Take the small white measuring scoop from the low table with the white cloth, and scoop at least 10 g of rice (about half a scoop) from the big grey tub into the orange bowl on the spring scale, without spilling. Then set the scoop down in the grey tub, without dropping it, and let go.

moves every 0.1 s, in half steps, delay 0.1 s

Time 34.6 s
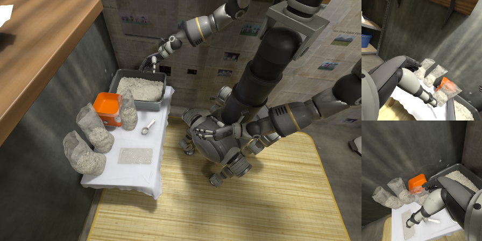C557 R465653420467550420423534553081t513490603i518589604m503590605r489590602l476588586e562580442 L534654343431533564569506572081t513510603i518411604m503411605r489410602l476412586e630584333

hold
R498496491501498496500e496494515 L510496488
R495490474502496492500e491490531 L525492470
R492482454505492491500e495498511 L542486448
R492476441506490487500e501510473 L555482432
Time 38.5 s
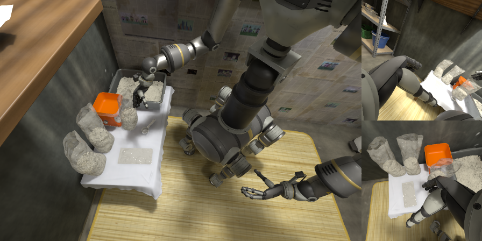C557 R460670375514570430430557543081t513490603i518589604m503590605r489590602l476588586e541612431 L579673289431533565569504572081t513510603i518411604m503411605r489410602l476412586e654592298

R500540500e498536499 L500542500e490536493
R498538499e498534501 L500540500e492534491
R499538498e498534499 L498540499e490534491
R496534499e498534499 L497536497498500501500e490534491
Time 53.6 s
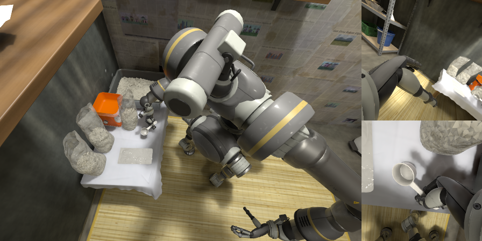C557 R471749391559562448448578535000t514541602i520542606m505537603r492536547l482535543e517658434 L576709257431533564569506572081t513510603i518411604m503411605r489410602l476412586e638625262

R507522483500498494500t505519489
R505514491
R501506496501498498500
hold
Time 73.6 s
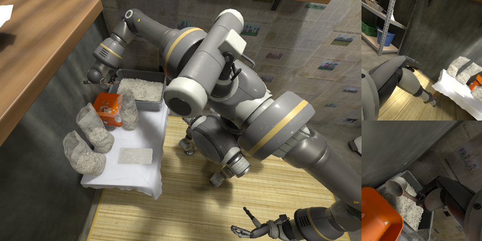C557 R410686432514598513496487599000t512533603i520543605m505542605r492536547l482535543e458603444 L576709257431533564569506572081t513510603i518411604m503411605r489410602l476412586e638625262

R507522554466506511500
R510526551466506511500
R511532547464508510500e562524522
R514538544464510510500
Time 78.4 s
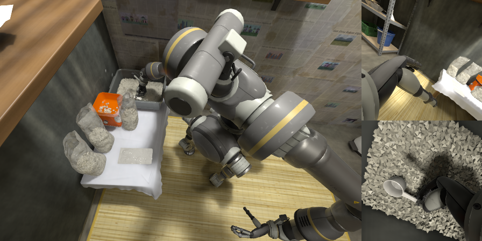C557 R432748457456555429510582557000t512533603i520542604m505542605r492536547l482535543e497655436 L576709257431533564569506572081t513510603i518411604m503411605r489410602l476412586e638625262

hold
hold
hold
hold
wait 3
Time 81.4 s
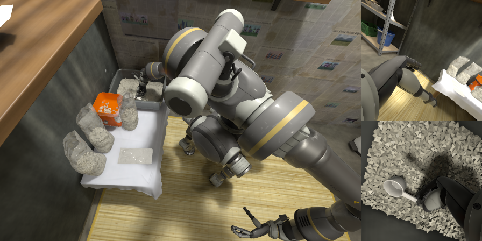C557 R432748457456555429510582557000t512533603i519542604m505542605r492536547l482535543e497655436 L576709257431533564569506572081t513510603i518411604m503411605r489410602l476412586e638625262

R499500502t500499500i501500500m500501500
Ri501500500
Ri500501500
Rt500500499i500501500m500500499
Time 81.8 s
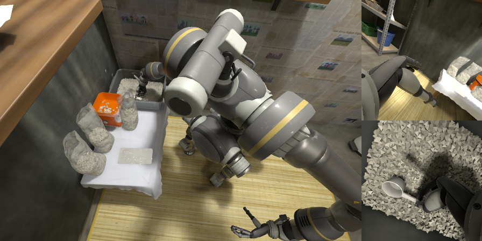C557 R432748457456555429510582557001t512531604i520543605m505544606r492536547l482535543e497655436 L576709257431533564569506572081t513510603i518411604m503411605r489410602l476412586e638625262

Rt500498500i500503500m500502500
Rt500494500i500507500m500508499r500500501l500500501
Rt501489500i500511500m500513499r500499504l500500503
Rt501490501i500512501m500513500r500499503l500499503
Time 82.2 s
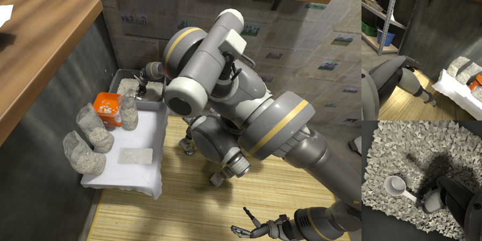C557 R432748457456555429510582557008t512527604i520548605m505549605r492536548l482535544e497655436 L576709257431533564569506572081t513510603i518411604m503411605r489410602l476412586e638625262

Rt501494501m500508501r500499505l501498505
Rr500499504l501498503
Rr500499504
Rl500500501
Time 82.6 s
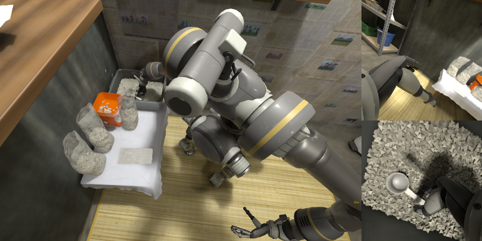C557 R432748457456555429510582557026t513519604i520558605m505559605r492534553l482533548e497655436 L576709257431533564569506572081t513510603i518411604m503411605r489410602l476412586e638625262

R502500501l500500502
hold
R502500501r500500501
R501498502
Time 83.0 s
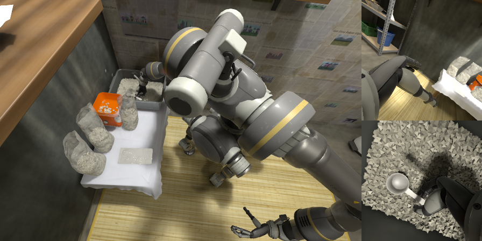C557 R432748457456555429510582557026t513519605i520558605m505559605r492534555l482533550e497655436 L576709257431533564569506572081t513510603i518411604m503411605r489410602l476412586e638625262

R503496505
R504492509
R508484515
R513472520
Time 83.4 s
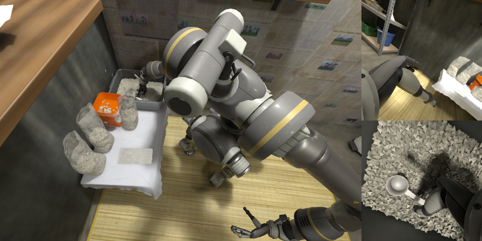C557 R433747459456555429510582557027t513519605i520558606m505559605r492534556l482533550e498655436 L576709257431533564569506572081t513510603i518411604m503411605r489410602l476412586e638625262

R518460526
R517448528
R517440528
R516434523
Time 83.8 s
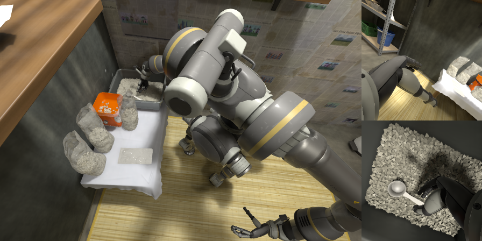C557 R436737465456555429510581557027t513519605i520558606m505559605r492534556l482533550e504650442 L576709257431533564569506572081t513510603i518411604m503411605r489410602l476412586e638625262

R514430523
R512424522e536448535
R511420520
R510424515
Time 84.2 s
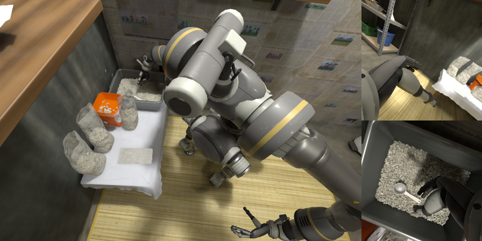C557 R439722470456555429510581557027t513519605i520558606m505559605r492534556l482533550e513640449 L576709257431533564569506572081t513510603i518411604m503411605r489410602l476412586e638625262

R509434513
R505452510
R504468507
R503482505
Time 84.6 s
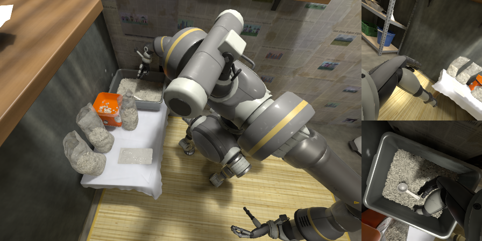C557 R441709472456555429510581557027t513519605i520558606m505559605r492534556l482533550e519631453 L576709257431533564569506572081t513510603i518411604m503411605r489410602l476412586e638625262

hold
hold
hold
hold
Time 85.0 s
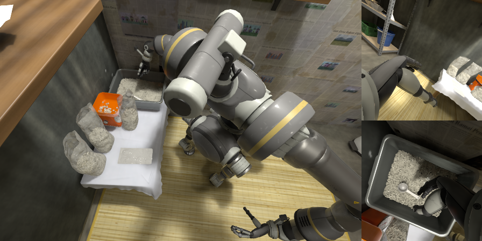C557 R441708472456555429510582557027t513519605i520558606m505559605r492534556l482533550e520630454 L576709257431533564569506572081t513510603i518411604m503411605r489410602l476412586e638625262

hold
hold
hold
hold
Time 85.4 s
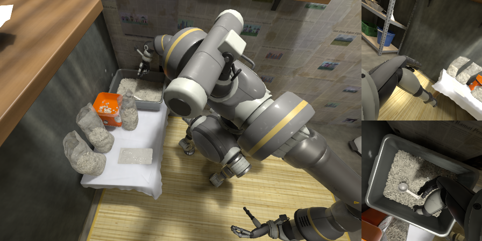C557 R441708472456555429510582557027t513519605i520558606m505559605r492534556l482533550e520630454 L576709257431533564569506572081t513510603i518411604m503411605r489410602l476412586e638625262

hold
hold
hold
hold
